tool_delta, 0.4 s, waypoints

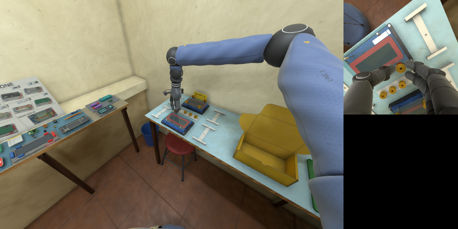R 26 507 665, 0 100 -1, -27 1 96, 22, tips 0 -25 177, 15 19 178, -15 21 178. Base. Camera 580, 0 65 76, 100 0 0

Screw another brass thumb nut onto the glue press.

R478502472500499423512t500495500i500508500m500506500 B500500500
